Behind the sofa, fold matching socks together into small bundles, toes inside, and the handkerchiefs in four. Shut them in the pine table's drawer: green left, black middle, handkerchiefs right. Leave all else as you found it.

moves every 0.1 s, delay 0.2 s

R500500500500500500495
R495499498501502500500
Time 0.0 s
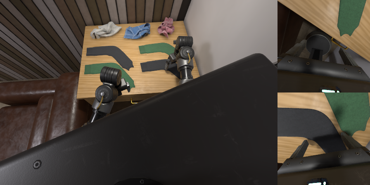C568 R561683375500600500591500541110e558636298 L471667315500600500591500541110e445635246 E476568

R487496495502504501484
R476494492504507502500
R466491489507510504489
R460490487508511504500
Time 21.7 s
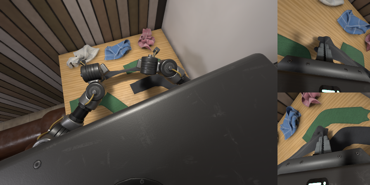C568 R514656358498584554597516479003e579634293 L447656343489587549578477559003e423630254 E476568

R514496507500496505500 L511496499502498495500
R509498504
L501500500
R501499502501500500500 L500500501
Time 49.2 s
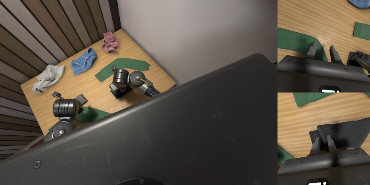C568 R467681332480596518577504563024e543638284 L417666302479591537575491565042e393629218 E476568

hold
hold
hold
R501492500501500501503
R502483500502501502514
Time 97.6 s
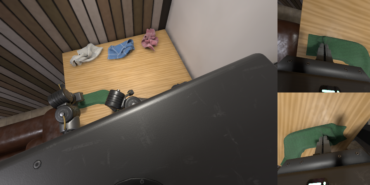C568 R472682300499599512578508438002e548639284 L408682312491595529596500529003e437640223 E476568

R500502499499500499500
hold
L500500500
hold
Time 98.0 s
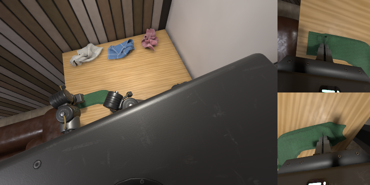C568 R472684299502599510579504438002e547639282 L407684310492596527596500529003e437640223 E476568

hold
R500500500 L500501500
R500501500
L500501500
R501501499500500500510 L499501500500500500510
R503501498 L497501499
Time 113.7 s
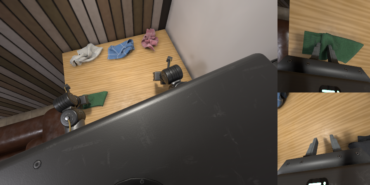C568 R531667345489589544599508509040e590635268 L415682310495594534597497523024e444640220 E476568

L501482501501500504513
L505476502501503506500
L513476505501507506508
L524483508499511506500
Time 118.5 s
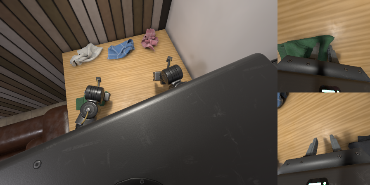C568 R531667345489589544599508509040e590635268 L443686318489596527597515484027e425638230 E476568

L500502500500500500493
hold
hold
R500500500
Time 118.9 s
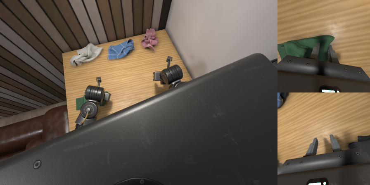C568 R531667345489589544599508509040e590635268 L442686318489596527597516484021e425638230 E476568

L500503500499500500490
L500503500499500500490
L501503499
hold
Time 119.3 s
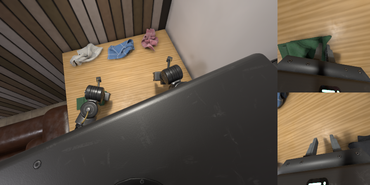C568 R531667345489589544599508509040e590635268 L442686319489596527597516484012e425638230 E476568

L501503499500501499495
hold
hold
hold
hold
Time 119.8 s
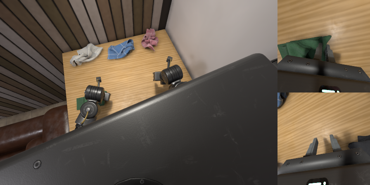C568 R531667345489589544599508509040e590635268 L443685319489596527597516483008e425638230 E476568

hold
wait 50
L498497499500499500500
L497491498500497499500
L494485498500496498500
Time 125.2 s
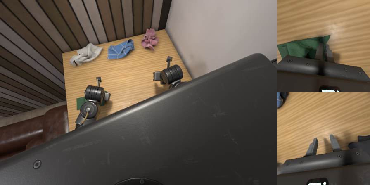C568 R531667345489589544599508509040e590635268 L442685318489596527597516483008e425638230 E476568

L492481497500494498500
L489480497501493498500
L488481496501492498500
L486483496502492497500
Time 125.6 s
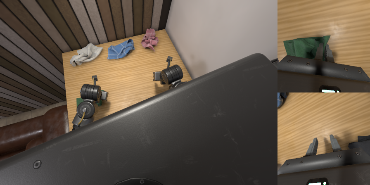C568 R531667345489589544599508509040e590635268 L439678317490596527599513491008e423638229 E476568

L484484495504491497500
L483486494505489497500
L482487494505488497500
L481489494505488496500
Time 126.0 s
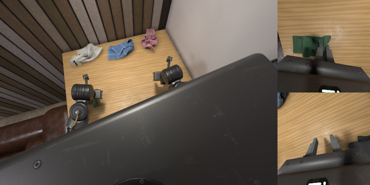C568 R531667345489589544599508509040e590635268 L433671315490595530599509504008e421638226 E476568

L479492493505488496500
L479495493504487496500
L478497493503486496500
L478500493502486496500
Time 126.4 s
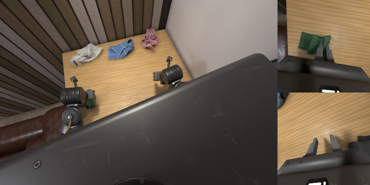C568 R531667345489589544599508509040e590635268 L425668313490593535598503522008e421639220 E476568

L478502493502486495500
L479505493500487495500
L481508494499487495500
L482512494498488496500
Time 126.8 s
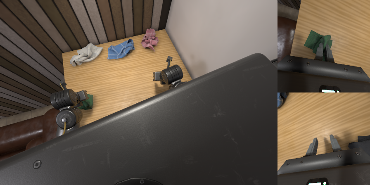C568 R531667345489589544599508509040e590635268 L416668310490593535592495540008e426640217 E476568

L483515494499489496500
L484517495499491496500
L487518496499492497500
L491516497500494498500
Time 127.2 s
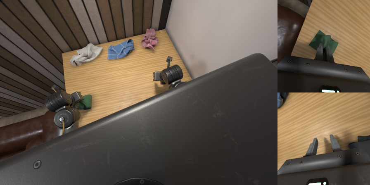C568 R531667345489589544599508509040e590635268 L409674307491594532584490553008e433640218 E476568

L494512498500496499500
L497507499
hold
hold
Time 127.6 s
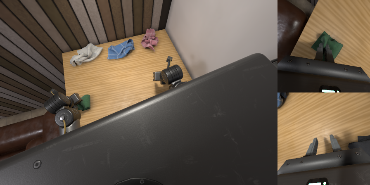C568 R531667345489589544599508509040e590635268 L407679307491595531581489558008e438640219 E476568

hold
hold
hold
L500500500500499500500
hold
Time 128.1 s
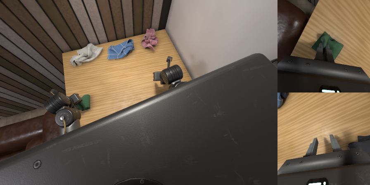C568 R531667345489589544599508509040e590635268 L407679307491595531581489558008e438640219 E476568

hold
L497501498
L494502496500500501513
L490503494
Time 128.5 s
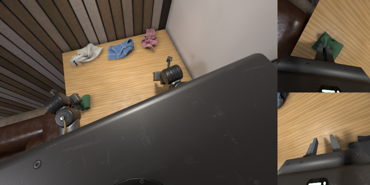C568 R531667345489589544599508509040e590635268 L406679306491595531580489559008e438640219 E476568

L487501493501500500532
L486500493
L486498493500500500514
L486496494
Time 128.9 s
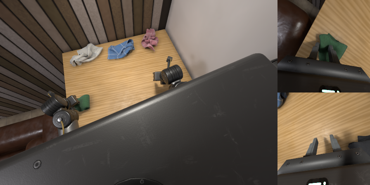C568 R531667345489589544599508509040e590635268 L402680304491594532580488559040e442640220 E476568

L487493496500500501500
L492489499501502502500
L497485502502504502500
L501484505503505503500
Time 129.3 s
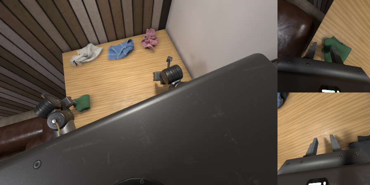C568 R531667345489589544599508509040e590635268 L397677302490594532581489558045e441640220 E476568

L503484507503506504497
L504486508503506505500
L505486508504506505500
L506487509504507504500
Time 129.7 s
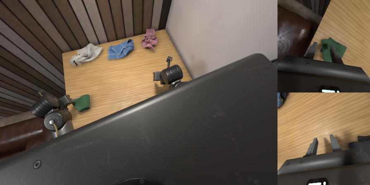C568 R531667345489589544599508509040e590635268 L397671304487592536586492551042e439640219 E476568

L507488509503506504500
L506490509503505504500
L504492506502504503500
L503496503501502501497
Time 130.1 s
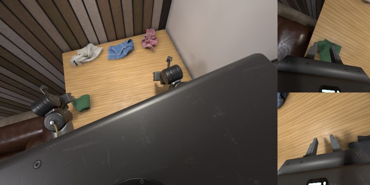C568 R531667345489589544599508509040e590635268 L400666308485590542590495543042e437641218 E476568

L501499501500501500497
L500500500500500500500
hold
hold
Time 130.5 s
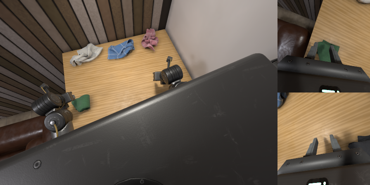C568 R531667345489589544599508509040e590635268 L401665309485589543591496541039e437641218 E476568

hold
hold
B503500495
B513500481
L501500502 B523499465
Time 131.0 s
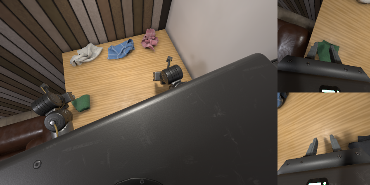C568 R531667345489589545599508509040e590635269 L401665309485589543591496542039e437641218 E476568

R500502503 B527499458
B523499466
B513500481
R500498496 L500498495
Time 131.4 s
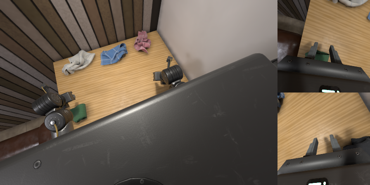C568 R531668344489589544599508509040e590635266 L401665308485589542591496542039e437640216 E476568

hold
hold
L500501502
hold
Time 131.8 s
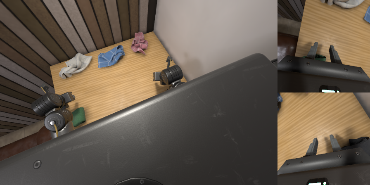C568 R531667345489589545599508509040e590635270 L401665309485589543591496542039e436641219 E476568

hold
hold
hold
hold
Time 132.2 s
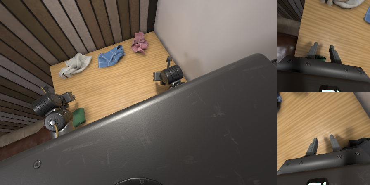C568 R531667345489589544599508509040e590635268 L401665309485589543591496542039e436641218 E476568

hold
E501499
E511486
E533459
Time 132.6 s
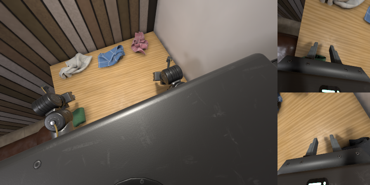C568 R531667344489589544599508509040e590635268 L401665309485589543591496541039e437641218 E476568

E558427
E576405
E578403
E562423
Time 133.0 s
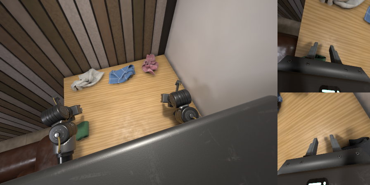C553 R552671332498589546599508489040e595639245 L417669323494589545597496523039e434645227 E488553

hold
hold
hold
hold
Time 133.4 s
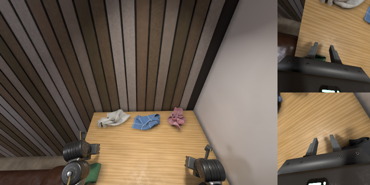C538 R572676316508589545595508469040e596644222 L438674335503589545600496502039e435650237 E500538

hold
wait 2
L507500506501503500500
L515500513502506500496
L525501521503510501500
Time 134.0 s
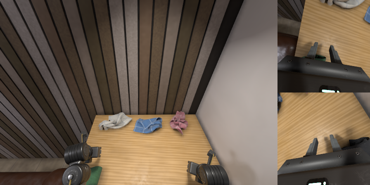C538 R572677315508589545594508468040e596644222 L439674336504589546600496500039e436650238 E500538

L532501527503512502494
L536502531504513501500
L535502531504513501500
L535503530503512501500
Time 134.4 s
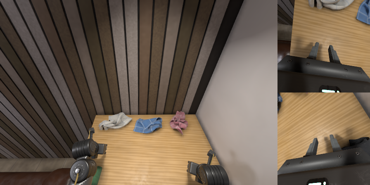C538 R572677315508589545594508468040e595644221 L449675344509587548599498487033e444649245 E500538

L533503528503511501500
L522502518502507500500e510495514
L509501507501503500497e498499505
L500500500e490502500
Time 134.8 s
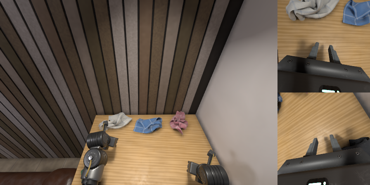C538 R572677315508589545594508468040e595644221 L463676356516586549596500471033e451646254 E500538

L501500501e490502502
L512501512501504500500e494498512
L526504523502507500500e502493523
L534506530502509500500e508490529
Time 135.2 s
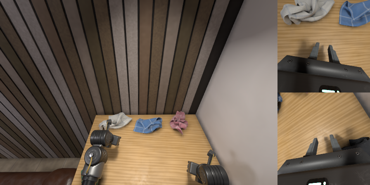C538 R572676315508589545594508468040e596644222 L465676358516585550595500469030e447646256 E500538

L535509531501509500500
L533510530501509500500
L532512529500508500500
L532513528500507500500
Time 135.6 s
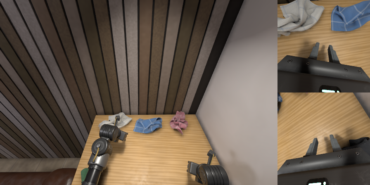C538 R572677315508589545594508468040e595644221 L477679369522584549591501458030e450642268 E500538

L531514528500507499500
L525512523499505499500
L518509517499503500500
L509504509500502500500
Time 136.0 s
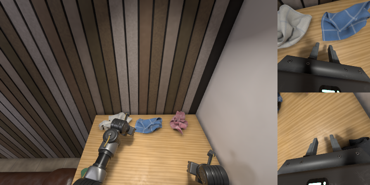C538 R572677315508589545594508468040e595644221 L490685381527584546586500449030e455634282 E500538

hold
L500500499
hold
hold
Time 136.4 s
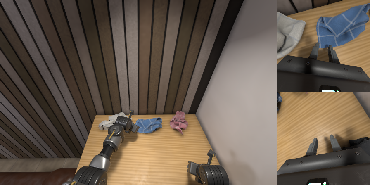C538 R572677315508589545594508468040e595644221 L494687384528585545585500447030e456632285 E500538

R495499507501499501500 L493497495500498501500
R490498514502497502505 L485493489501497502505
R482496523503495503500 L474489482502495503500
R476495530504494503508 L466486477503494503509
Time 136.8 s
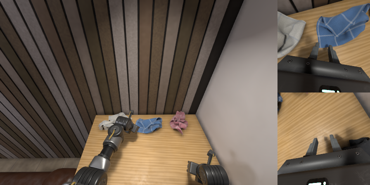C538 R570676318506588546595510470040e588646222 L491685382526585546586502449030e454634282 E500538

R472495536505494503500 L463485473504493503500
R472497538505494502500 L465486473504493503500
R472498538504494502500 L470488473503494502500
R471498538504494502503 L473489473503495501500
